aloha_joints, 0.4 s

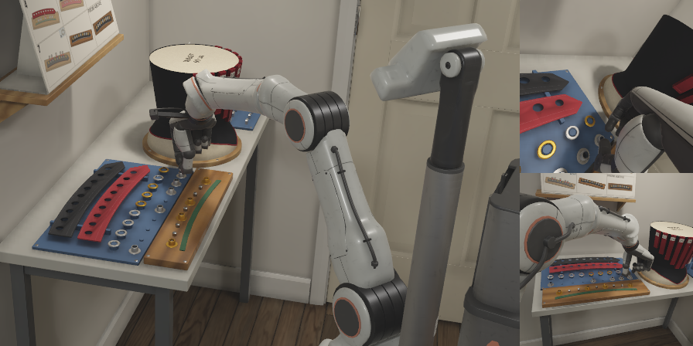R joints 29 29 77 -29 45 17, 712 -398 21, 0 0 -100, 67 -74 0, 6, tips 24 47 155, 25 87 157, 9 62 105, -14 57 94, -30 56 85. Torso joints 279. Base. Camera -259 1199 955, 38 -81 -45, -89 -45 6
[0.514, 0.514, 1.344, -0.513, 0.779, 0.302, 0.04, 0.024, 0.047, 0.155, 0.025, 0.087, 0.157, 0.009, 0.062, 0.105, -0.014, 0.057, 0.094, -0.030, 0.056, 0.085, 0.279, 0.000, 0.000, 0.000]

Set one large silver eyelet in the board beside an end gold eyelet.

[0.514, 0.524, 1.367, -0.516, 0.744, 0.329, 0.00, 0.024, 0.054, 0.155, 0.026, 0.079, 0.157, 0.009, 0.062, 0.105, -0.014, 0.057, 0.094, -0.030, 0.056, 0.085, 0.279, 0.000, 0.000, 0.000]
